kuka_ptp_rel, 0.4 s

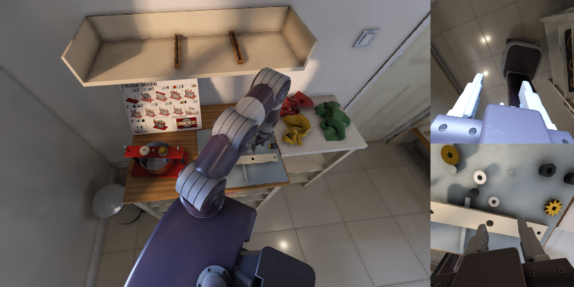R joints 105 57 12 90 1 21 -72, -48 -594 99, 1 1 -100, -56 -83 -2, 49. L joints 17 -11 34 132 0 26 -17, 259 248 293, 0 0 -100, 0 -100 0, 60. Torso joints 833. Base. Head -67 58. Camera -33 -65 894, 21 -48 -85, -92 -40 0

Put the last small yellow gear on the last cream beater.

R: PTP_REL {A1 4.14, A2 14.95, A3 -7.98, A4 -22.03, A5 -0.10, A6 14.96, A7 1.92}
L: PTP_REL {A1 0.12, A2 0.06, A3 0.01, A4 -0.05, A5 0.04, A6 -0.01, A7 -0.16}
